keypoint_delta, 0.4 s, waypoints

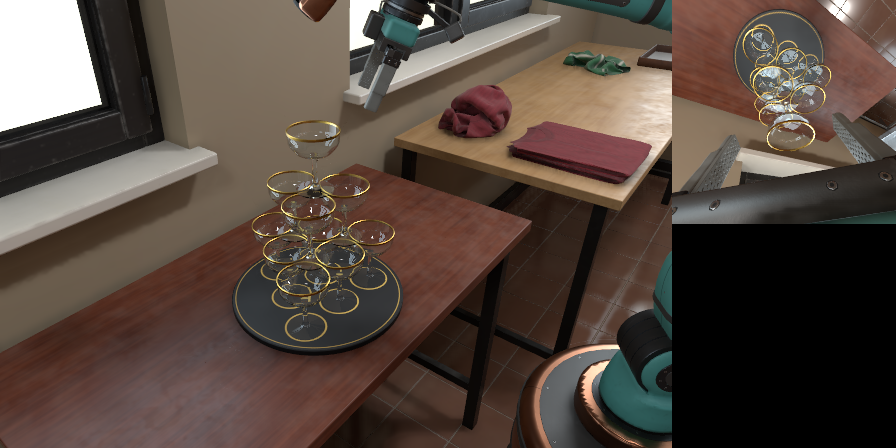R 51 255 838, -38 93 -1, 4 0 -100, 110. Camera 1428, -1 52 86, 100 1 0

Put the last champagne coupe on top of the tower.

done
